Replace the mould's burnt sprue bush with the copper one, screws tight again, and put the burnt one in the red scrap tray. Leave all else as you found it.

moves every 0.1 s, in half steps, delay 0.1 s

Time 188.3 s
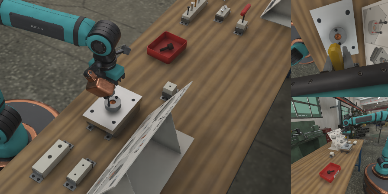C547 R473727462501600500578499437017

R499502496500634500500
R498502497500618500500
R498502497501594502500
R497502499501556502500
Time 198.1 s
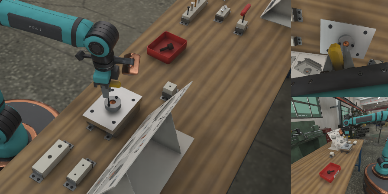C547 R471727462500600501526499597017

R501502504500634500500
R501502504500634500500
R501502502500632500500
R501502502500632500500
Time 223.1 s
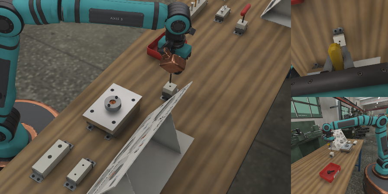C547 R529732496500600500585500448017

hold
R498504501
R498514501
R498522501
R498528501
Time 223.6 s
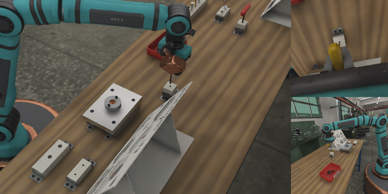C547 R529733496500600500585500448017

R498532501
R498538501
R498542501499500498500
R496546501
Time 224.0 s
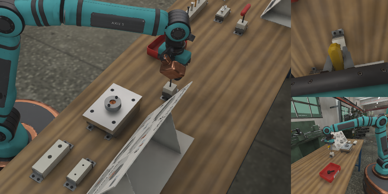C547 R529740496499600500585500448017

R497536499
R497524499
hold
hold
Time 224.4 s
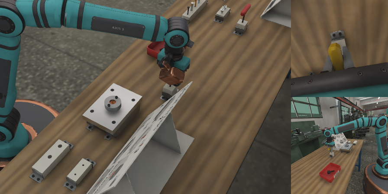C547 R529747496500600500585500448017

hold
R498500501500500500529
hold
hold
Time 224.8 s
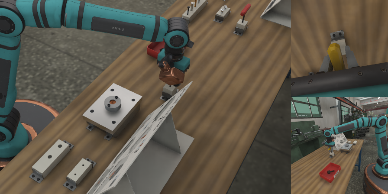C547 R529747496500600500585500448040

hold
hold
hold
hold
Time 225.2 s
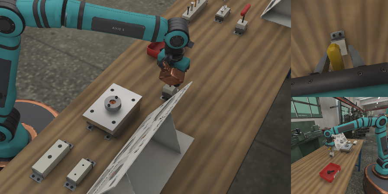C547 R529747496500600500585500448046

hold
R497486499
R497472499
R496448501
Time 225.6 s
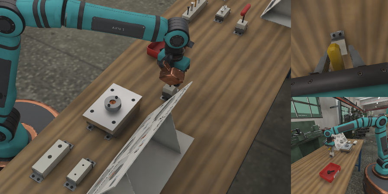C547 R529746496500600500585500448046

R496426501
R491410501
R484404501
R465408501
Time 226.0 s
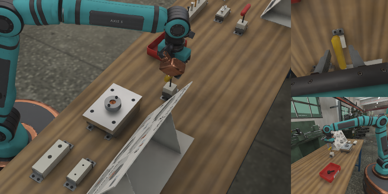C547 R529734496500600500585500448046

R449414502500500500540
R436424501500500500540
R436436501500500500540
R446452502500500500530
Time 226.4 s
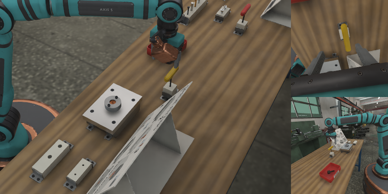C547 R520720496500600500585500448088

R461466502
R477482501
hold
hold
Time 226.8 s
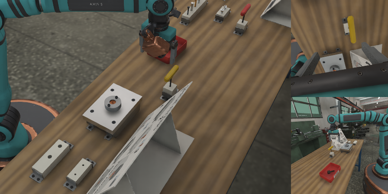C547 R514715497500600500585500448110

hold
hold
hold
hold
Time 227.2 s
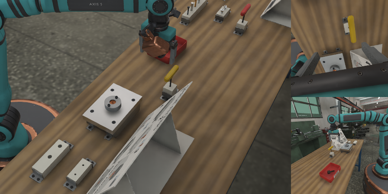C547 R514715496500600500585500448110

hold
hold
hold
hold
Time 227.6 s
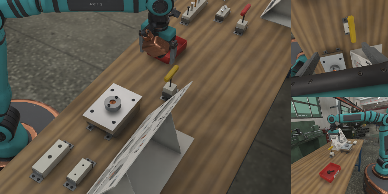C547 R514715496500600500585500448110

done
